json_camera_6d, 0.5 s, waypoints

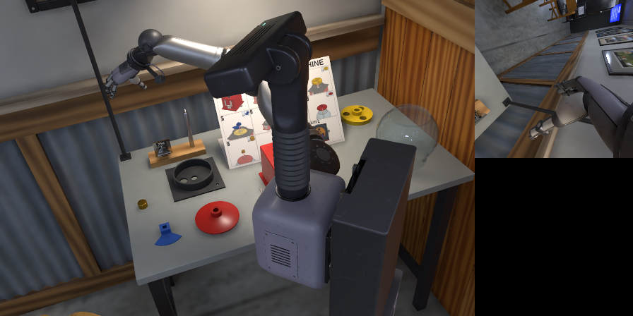R -324 -199 1311, -5 40 92, -95 26 -16, 81, tips 13 -10 103, 18 89 104, 3 90 105, -11 90 102. Base. Camera 1715, -11 -78 -61
{"arm": {"position": [-0.324, -0.199, 1.311], "rotation": [0.300, 0.880, -0.368, -0.953, 0.257, -0.162], "gripper": 0.081, "thumb": [0.013, -0.010, 0.103], "index": [0.018, 0.089, 0.104], "middle": [0.003, 0.090, 0.105], "ring": [-0.011, 0.090, 0.102]}, "base": [0.000, 0.000, 0.000]}

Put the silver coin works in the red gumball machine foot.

{"arm": {"position": [-0.324, -0.199, 1.311], "rotation": [0.301, 0.880, -0.367, -0.952, 0.257, -0.163], "gripper": 0.062, "thumb": [0.013, -0.010, 0.103], "index": [0.014, 0.089, 0.104], "middle": [0.005, 0.038, 0.070], "ring": [-0.009, 0.034, 0.067]}, "base": [0.000, 0.000, 0.000]}
